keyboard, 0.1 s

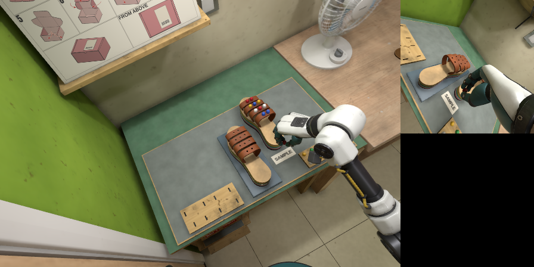R 142 741 349, -5 100 3, -82 -6 57, 5, tips 15 35 124, 24 55 125, 7 56 125, -10 42 59, -22 40 54. Base. Camera 896, -15 87 47, 99 17 0

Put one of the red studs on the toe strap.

> a20 r3 w9 x5
